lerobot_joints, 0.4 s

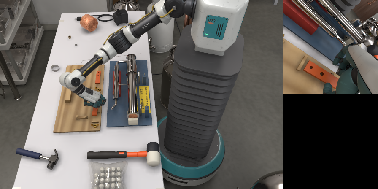R joints 13 49 58 79 -102 -133, 301 -519 781, 10 4 -99, -30 95 0, 27, tips 16 18 107, 16 76 107, 6 44 74, -10 40 66, -22 39 59. Torso joints 391. Base. Camera 1044 -18 1870, -62 -20 -76, -31 95 0
{"j1.pos": 13.4, "j2.pos": 48.9, "j3.pos": 58.0, "j4.pos": 79.4, "j5.pos": -101.9, "j6.pos": -132.7, "grip.pos": 29, "thumb_x.pos": 16.4, "thumb_y.pos": 17.5, "thumb_z.pos": 106.8, "index_x.pos": 16.1, "index_y.pos": 76.3, "index_z.pos": 107.4, "middle_x.pos": 6.2, "middle_y.pos": 43.7, "middle_z.pos": 74.3, "ring_x.pos": -10.0, "ring_y.pos": 39.8, "ring_z.pos": 65.9, "little_x.pos": -21.5, "little_y.pos": 39.1, "little_z.pos": 59.4, "t1.pos": 391.2, "forward.pos": 0.0, "left.pos": 0.0, "turn_left.pos": 0.0}

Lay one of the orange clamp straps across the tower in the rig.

{"j1.pos": 18.5, "j2.pos": 44.8, "j3.pos": 48.8, "j4.pos": 72.5, "j5.pos": -101.0, "j6.pos": -138.5, "grip.pos": 29, "thumb_x.pos": 16.5, "thumb_y.pos": 17.5, "thumb_z.pos": 106.8, "index_x.pos": 15.7, "index_y.pos": 76.5, "index_z.pos": 107.5, "middle_x.pos": 6.2, "middle_y.pos": 43.7, "middle_z.pos": 74.4, "ring_x.pos": -10.1, "ring_y.pos": 39.9, "ring_z.pos": 65.6, "little_x.pos": -21.2, "little_y.pos": 39.3, "little_z.pos": 59.6, "t1.pos": 391.3, "forward.pos": 0.1, "left.pos": 0.0, "turn_left.pos": 0.0}
